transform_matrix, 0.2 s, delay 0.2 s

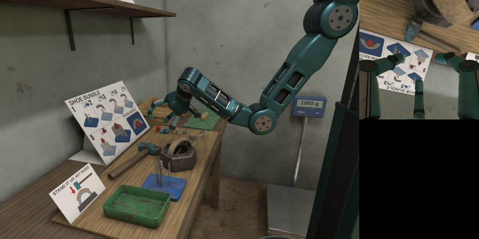R 589 -110 179, 63 -20 -75, 44 89 14, 68, tips 0 -42 152, 37 21 152, -37 21 152. Base. Camera 483 731 501, 3 -94 -35, -100 -3 -2
matrix: -0.635 0.441 0.634 0.589 0.420 0.886 -0.196 -0.110 -0.648 0.142 -0.748 0.179; gripper: 0.068; thumb: 0.000 -0.042 0.152; index: 0.037 0.021 0.152; middle: -0.037 0.021 0.152
base: 0.000 0.000 0.000

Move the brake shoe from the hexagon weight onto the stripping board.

matrix: -0.817 0.194 0.543 0.568 0.162 0.981 -0.106 -0.100 -0.554 0.001 -0.833 0.181; thumb: 0.000 -0.041 0.152
base: 0.000 0.000 0.001
